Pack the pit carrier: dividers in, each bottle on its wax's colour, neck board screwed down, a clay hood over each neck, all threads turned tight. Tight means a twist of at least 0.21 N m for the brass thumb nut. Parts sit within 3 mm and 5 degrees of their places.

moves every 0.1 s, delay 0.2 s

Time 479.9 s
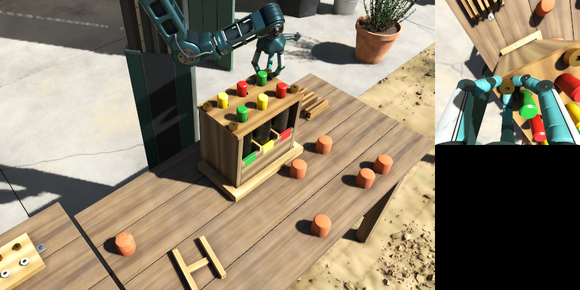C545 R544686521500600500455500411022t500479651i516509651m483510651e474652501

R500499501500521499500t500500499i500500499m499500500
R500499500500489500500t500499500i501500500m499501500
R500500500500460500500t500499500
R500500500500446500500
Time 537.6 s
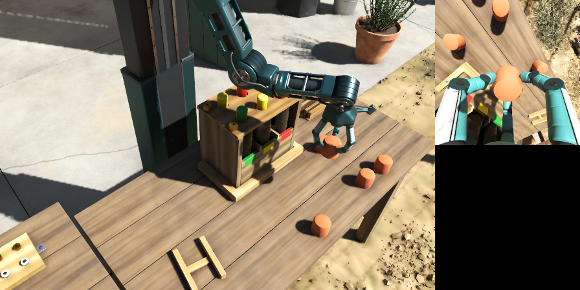C545 R592699449500600492455493411049t500468652i529517652m471517652e525646468

R522461473500508499500i485493495m515493495
R519460474502508499500i484493495m515493495
R514459476504509499500i484493495m515493495
R509461480504508499500i484493495m515493495
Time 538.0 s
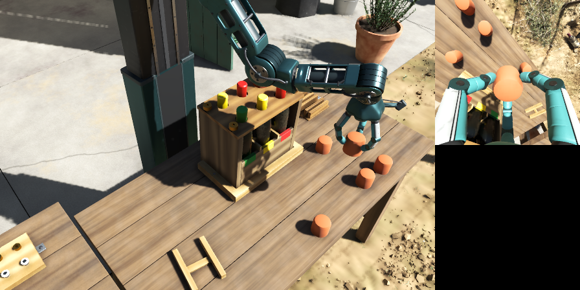C545 R601683437501600492445494417049t500468652i529517652m471517652e535637459

R503469487504506500500i484493495m515493495
R500479492503504500500i484493495m515494495
R499489497i484493494m515494495
R500496499500501500500i484493494m515494495
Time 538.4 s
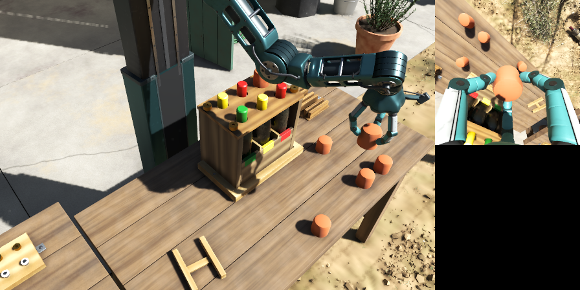C545 R603670431501600498437499422049t500468652i529517652m471517652e539631453

Ri484493494m515494495
Ri484493495m515494495
Ri484493495m515494495 B499500500
Ri484493495m515494495 B493500500
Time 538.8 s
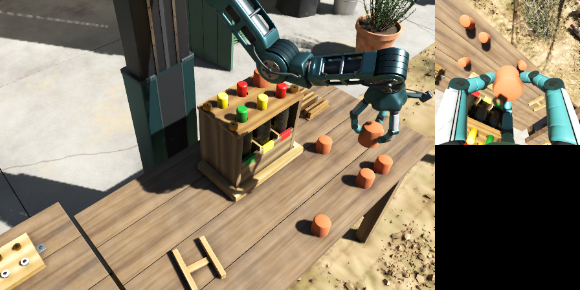C545 R603669431501600498437499423049t500468652i529517652m471517652e539630453

Ri484493494m515494495 B482500500
Ri484493494m515494495 B468500501
Ri484493494m515494495 B456500502
Ri484493494m516494495 B447500502
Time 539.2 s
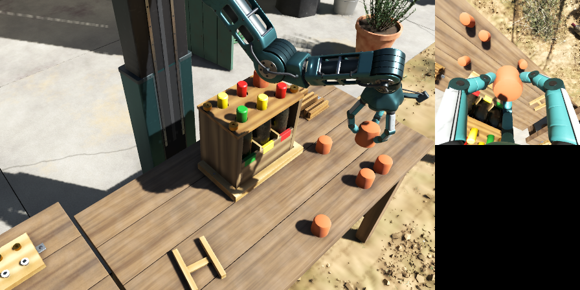C545 R599670434500600499437499423049t500468652i529517652m471517652e534630457

Ri484493495m516494495 B440500502
Ri484493495m516494495 B435500502
R500500500i484494494m516494495 B435500501
Ri484493494m516494495 B437500501
